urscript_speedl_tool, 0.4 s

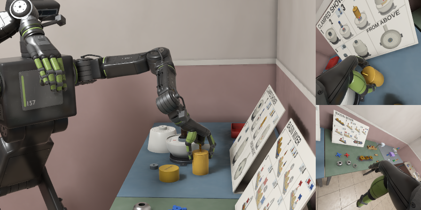R -298 210 1264, 0 100 0, 63 0 -78, 96, tips 15 -12 123, 21 106 124, 4 106 125, -13 107 122, -28 104 102. L 126 522 1533, 0 100 0, -96 0 -27, 48, tips 16 -16 124, 24 -79 125, 6 -79 125, -10 -43 56, -22 -42 51. Base. Camera 586, -1 22 98, 100 4 0

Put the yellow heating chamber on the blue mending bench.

speedl(in_tool([0.000, 0.000, 0.000, 0.00, 0.00, 0.00]), a=5) # right
rq_move(0) # right
set_thumb([0.000, 0.000, 0.000]) # right
set_index([0.000, 0.000, 0.000]) # right
set_middle([0.000, 0.000, 0.000]) # right
set_ring([0.000, 0.000, 0.000]) # right
set_little([0.000, 0.000, 0.000]) # right
speedl(in_tool([0.002, 0.001, 0.002, 0.00, -0.01, 0.00]), a=5) # left
rq_move(130) # left
set_thumb([-0.005, 0.079, 0.020]) # left
set_index([0.005, -0.038, 0.005]) # left
set_middle([-0.001, -0.042, 0.013]) # left
set_ring([0.000, 0.000, 0.000]) # left
set_little([0.000, 0.000, 0.000]) # left
set_base([0.000, 0.000, 0.000])
